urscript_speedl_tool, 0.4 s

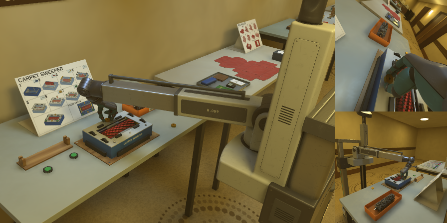R -239 828 1415, -1 100 1, 81 1 58, 23, tips 14 28 122, 25 65 123, 6 67 123, -8 28 65, -17 31 57. Base. Camera 912, 4 48 88, 100 -8 0

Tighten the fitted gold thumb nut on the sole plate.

speedl(in_tool([0.001, 0.002, -0.006, 0.01, 0.00, -1.45]), a=5)
rq_move(165)
set_thumb([0.000, -0.015, 0.000])
set_index([-0.001, 0.019, 0.000])
set_middle([0.000, 0.017, -0.001])
set_ring([0.000, 0.000, 0.008])
set_little([-0.001, 0.000, 0.007])
set_base([0.000, 0.000, 0.000])
